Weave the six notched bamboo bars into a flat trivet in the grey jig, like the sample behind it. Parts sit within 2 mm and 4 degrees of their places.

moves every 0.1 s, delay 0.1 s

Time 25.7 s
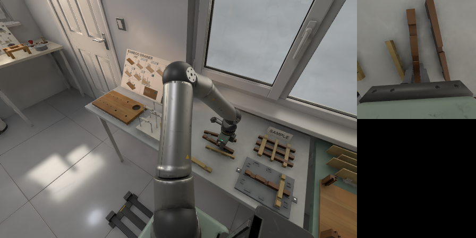C545 R561684375500600499560501580015e501563350

R501484499
R504473492
R510467483500499500500
R519471468
R527481455500499500500
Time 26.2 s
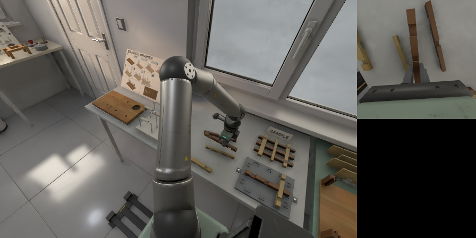C545 R565672370500600500560500580015e501554342

R530491449500499500500
R531497447500498500500
R531500447
R531500447499499500500e529497490
R531500447499498500500e530499489
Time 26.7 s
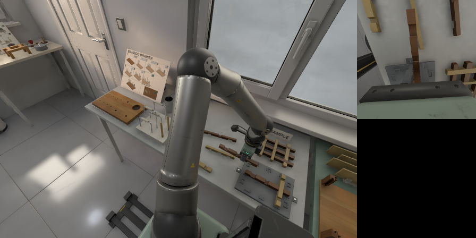C545 R581668341500600500558500582015e517548334

R531500448e532499486
R531500448500499500500e533500485
R529502451500499500500
R522511462
R514519476
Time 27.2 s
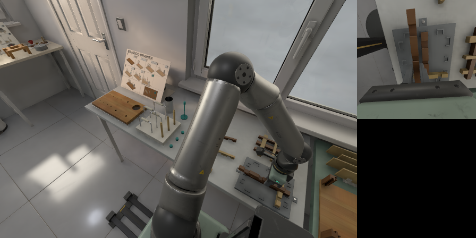C545 R598669313500600500556500583015e535549326

R506517489
R502511497
R500505500
R500502501
hold
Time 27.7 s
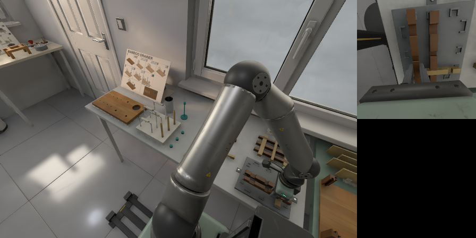C545 R600676309500600500556500583015e540552327

hold
R500500500
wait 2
R500501500500499500500
R499503500
R499507499
R500509499
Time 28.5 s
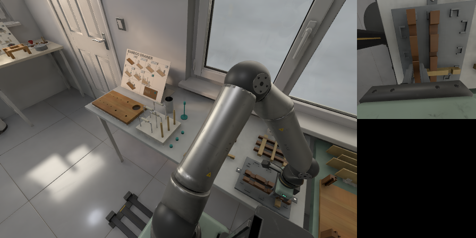C545 R600677309500600500555500584015e541553327

R500509500
R500508501
R500507500
R500506500
hold
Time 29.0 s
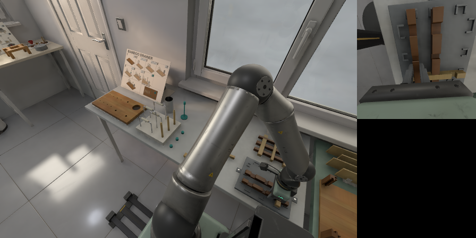C545 R600682309500600500555500584015e543555327

R500502500
hold
hold
R500502500500500500512
hold
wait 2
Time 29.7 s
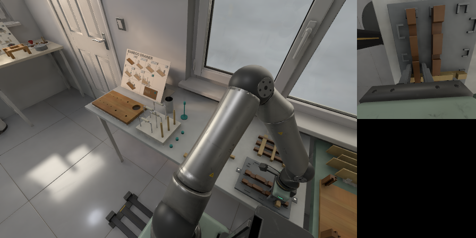C545 R600682309500600500555500584027e543555327

hold
hold
R500493500
R498485501
R489475506
R479470511500500500513
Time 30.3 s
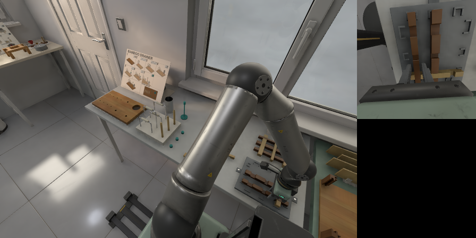C545 R598676310500600500555500584027e538551326

R463477519500501500500
R451489526
R446496529
R445499529500501500500
R445500529
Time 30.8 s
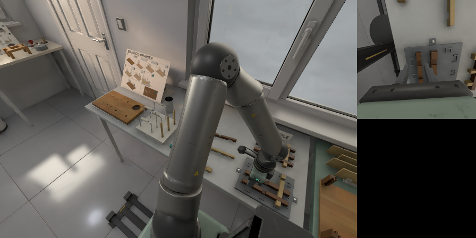C545 R572669323500600500556500583040e514541324

R446500529500501500500
R446500529500501501500
R445501529500502501500
R446502528
R450505526e465502499
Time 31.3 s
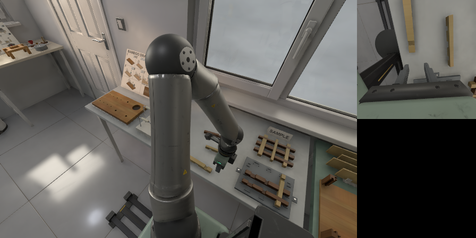C545 R542669339500600500558500581040e493537321

R462511520
R476517513
R489514506
R497509502
R500504500
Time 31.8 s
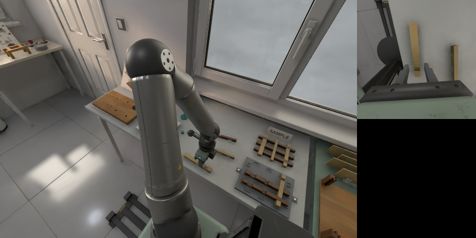C545 R530676346500600500558500581040e486541326

R500502500
hold
hold
hold
R500505500500501500500
R499511500
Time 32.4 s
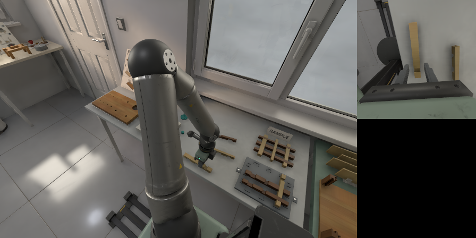C545 R530677346500600500559500581040e487541327

R499514501
R500514501
R500511500
R500507500
R500503500
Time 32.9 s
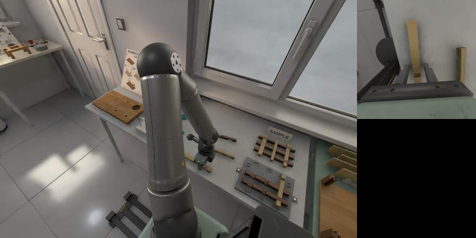C545 R530683346500600500559500581040e490545332

R500501500
hold
R500500500500500500460
hold
hold
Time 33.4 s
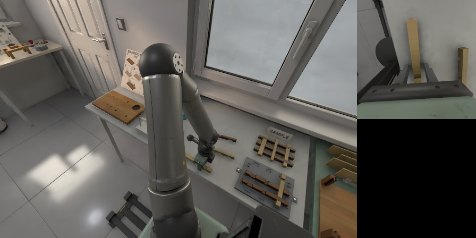C545 R530684346500600500559500581021e490545332

hold
hold
hold
R500494500
R501486500
R506475498500498500500
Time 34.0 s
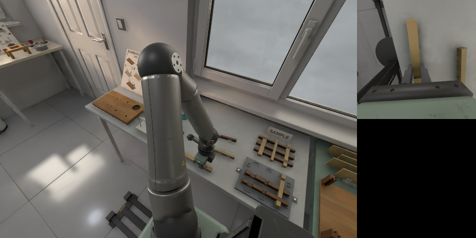C545 R531680346500600500559500581019e489543330

R514469497500494500500
R526473496500485500500
R538481495499476500500
R545489496499469500500
R546494496500463500500
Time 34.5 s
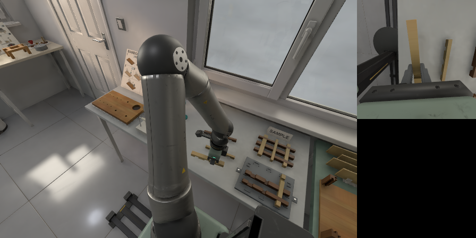C545 R546669344500600500527500596019e496538323

R545498497500461500500
R543499497500461499500
R541500497500461499500
R540500496500461500500
R540500496500461500500
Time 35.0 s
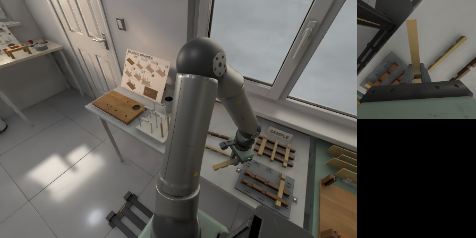C545 R570668342500600499454501589019e516540323

R539500495501463500500
R538501493500470500500
R537503491500478500500
R530511493500487500500
R520519495
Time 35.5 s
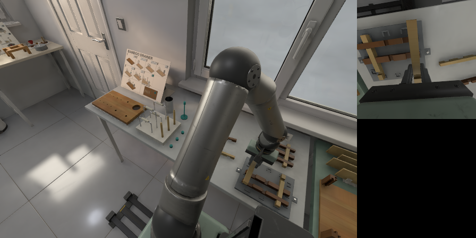C544 R590670338499600500417500556019e532544322

R509517497500499499500
R503510499
R500504500
R500502500
hold
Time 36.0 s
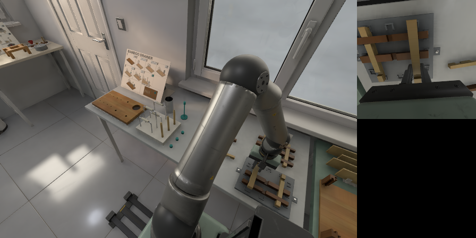C545 R592676337500600500417500555019e536548323

hold
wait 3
R499501500500500501500
R499503500
R500507500
R500509500
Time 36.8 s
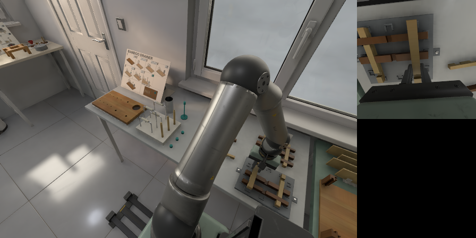C545 R592677337499600500417500555019e537548324

R500509500
R500508500
R500507500
R500506500
hold
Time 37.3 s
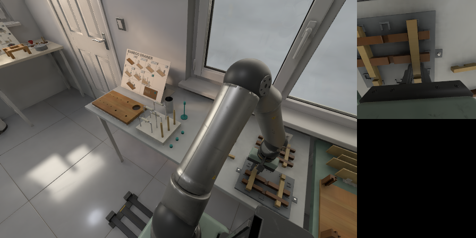C545 R592682337499600500417500555019e539551325

hold
R500502500500500500512
hold
hold
hold
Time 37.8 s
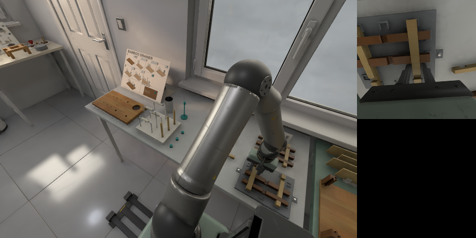C545 R592682337500600500417500555031e539551325

hold
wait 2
R500494500
R499486501500501500500
R496477507500503500500
R493472515500506500500
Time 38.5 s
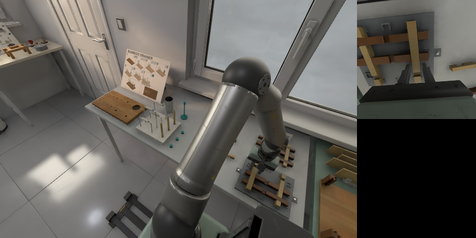C545 R591676339500600500418500557031e536548324

R488477527500515500500
R484487537500524500500
R481495543500531500500
R481498543500536500500
R481499543500539500500
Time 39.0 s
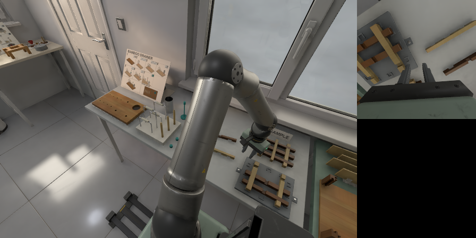C545 R582669360500600500460500592031e521549333

R481500543500540500500
R481501542500539500500
R481501542500538500500e473521525
R482504542500532500500
R483508540501525500500
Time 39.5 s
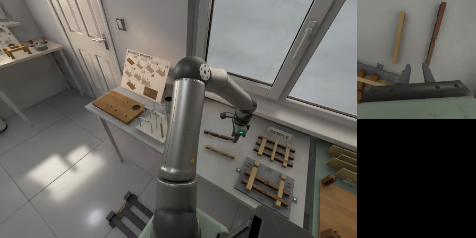C545 R572670382500600499522501597031e507560347

R488513529501515500500
R492515517500507500500
R496513508
R499508502
R500503500
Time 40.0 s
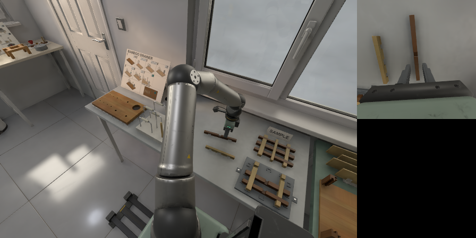C545 R568676391500600500537500593031e504567352

hold
R500501500
hold
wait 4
R501500499
hold
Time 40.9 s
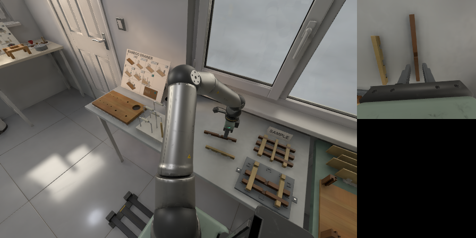C545 R568677391500600500537500593031e505567352

hold
hold
R499505500
R499510501
R499514501500501500500
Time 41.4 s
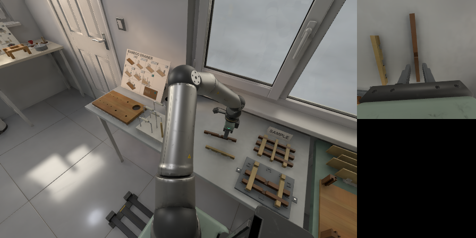C545 R568679390500600500537500593031e505568353

R499514500
R499511500
R500507500
R500504500
hold
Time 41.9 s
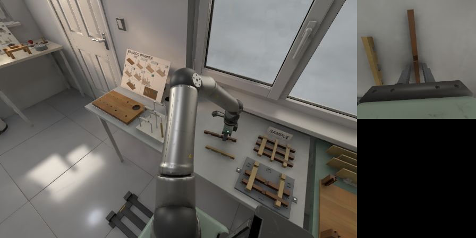C545 R568684391500600500537500593031e506570354

hold
R500500500500500500469
hold
hold
hold
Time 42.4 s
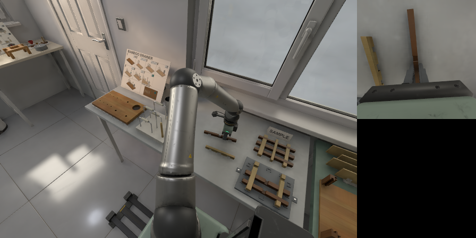C545 R568684391500600500537500593011e506570354

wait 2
R500493500
R500485500500499500500
R502477498500497500500
R506473495500493500500
R512476490500485500500
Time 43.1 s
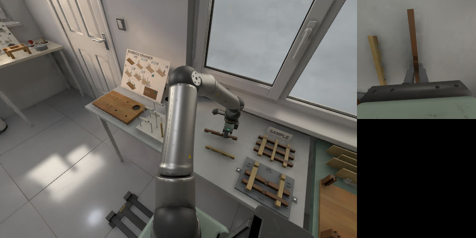C545 R569675390500600500532500595011e505565351

R517482487500475500500
R518488485500467500500
R519492484500462500500
R518495484500460500500
R517497484500460500500
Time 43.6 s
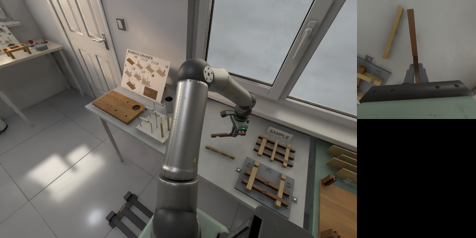C545 R578669382500600500478500597011e516557343

R515499484500460500500e518493488
R514499483499460500500
R512500482499460500500
R512500480500460500500
R511500478500460500500
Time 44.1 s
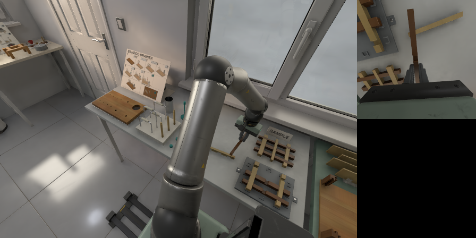C545 R586668373500600500416500554011e526553335

R511499478500459500500
R510500476500459500500
R510500475500460500500
R510500473500460500500
R511499472500460500500
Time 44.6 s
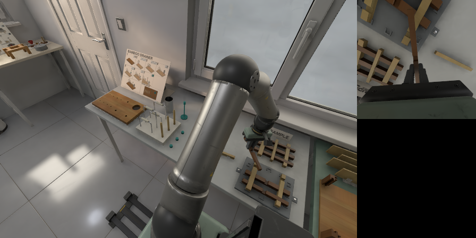C545 R592668358500600500404500472011e536548324

R511500470500460500500
R512500470500461500500
R514501470500468500500
R515504471500476500500
R513511477500486500500
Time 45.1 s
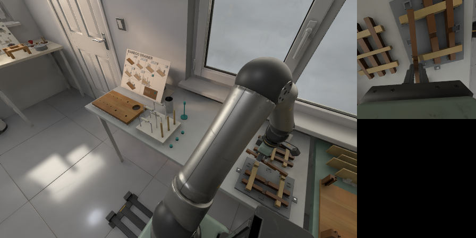C545 R599668343500600500437500422011e544545311

R510517485500494500500
R505516493
R502511498
R500506500
hold
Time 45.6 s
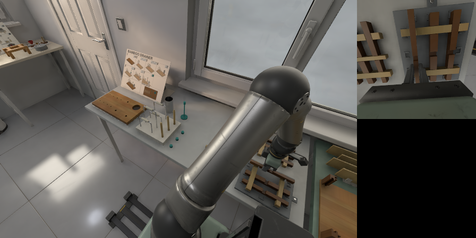C545 R602676337500600500445500417011e549548311

hold
R500500501
hold
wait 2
R500502500
R499504500499500499500
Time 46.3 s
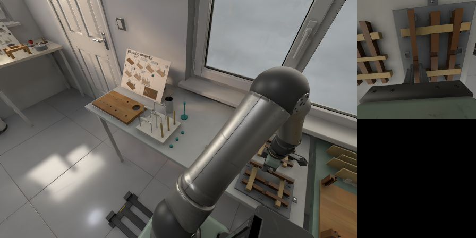C545 R602676338500600500444500417011e550548311

R499506500
R499508500
R500509500
R500508500
R500507500
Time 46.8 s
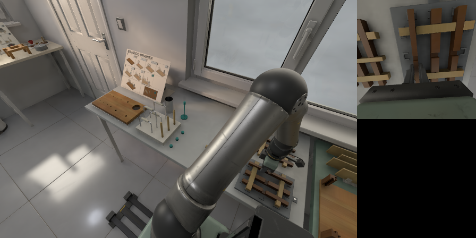C545 R602680338500600499444500417011e551551313

R500506500
R500504500
hold
hold
R500502500500500500512
hold
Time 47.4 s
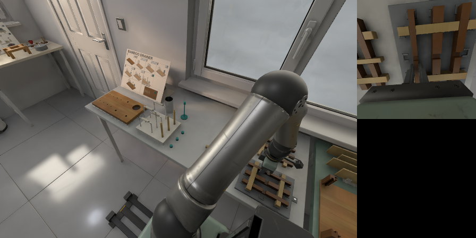C545 R602682338500600499445500417018e552551314

hold
hold
hold
hold
R500493500
R499486501
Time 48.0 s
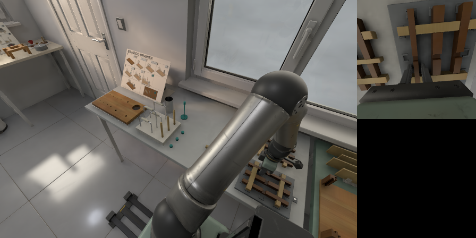C545 R602682338500600499445500417023e551551313

R492477505
R482471511500499500509
R467476519500498500500
R455487527500497500500
R450496531500497501500
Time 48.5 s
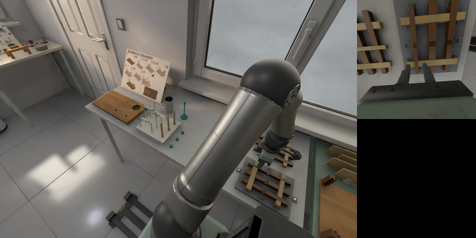C545 R591670344501600500446500416032e538542313

R449499530500496501500
R449500530500496500500
R449500531500496500500
R452503530500497501500
R456507526500498501500
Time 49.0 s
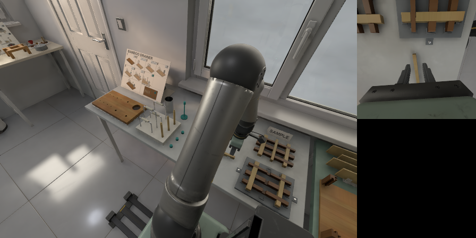C545 R561670363500600500453500412032e525540319

R467512519
R480516512500499500500
R492514506
R498508502
R500504500
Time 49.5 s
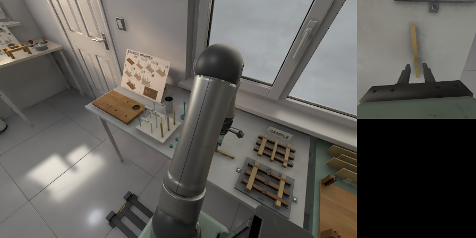C545 R550676369500600499454500411032e522543325

hold
hold
hold
R500505500
R499510500
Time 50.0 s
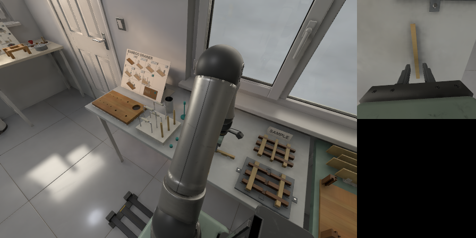C545 R550677369500600500454500411032e523544326

R499514500
R499515500
R499512500
R500507500
R500503500
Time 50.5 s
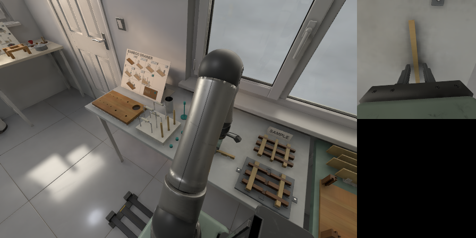C545 R550684369500600500454500411032e525547330

hold
R500500500501500500468
R500500500
hold
hold
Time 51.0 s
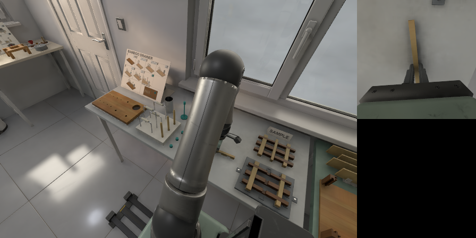C545 R550684369500600500454500411011e525547330

hold
hold
R500493500
R501485499e492492493
R504475496500502500500
R510470493499507500500
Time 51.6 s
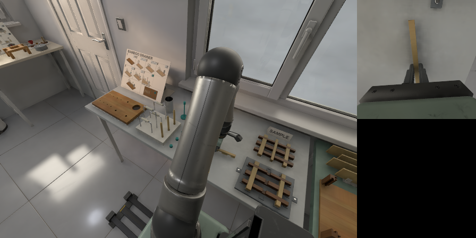C545 R551678368500600501453501412011e522544326

R520474486499516501500
R529482481500525500500
R535489478500533500500
R536493477500538500500
R538497476500540500500
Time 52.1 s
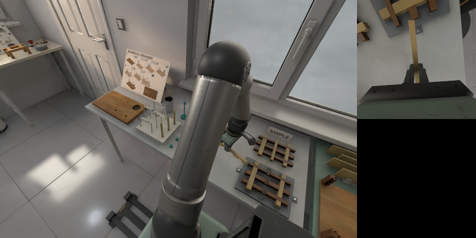C545 R568668357500600501412500453011e523540319

R539499475500540500500
R540500474499540500500
R540501472499540500500
R539501470500539500500
R539500469500537499500
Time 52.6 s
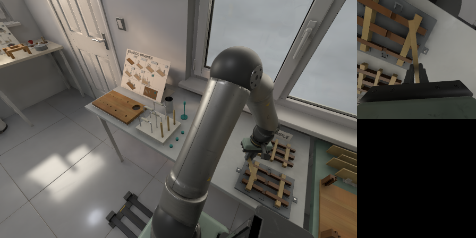C545 R588668343500600500402500521011e531543320

R537501469500531500500
R534504471500523500500
R526511477500513500500
R517518485500505499500
R508517492
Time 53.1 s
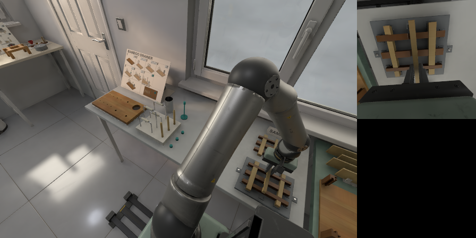C545 R604673329500600500416500555011e542549320

R502511498500500500500
R500505500
R500502500
hold
hold
hold
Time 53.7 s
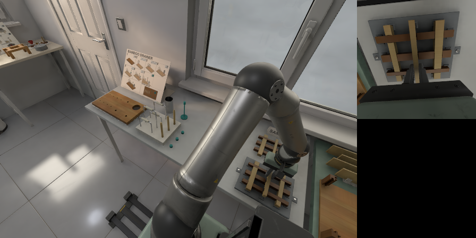C545 R605676329500600500416500555011e544550321

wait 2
R500502500500501500500
R500504500
R500506500
R500508500
R500509500
R499509500
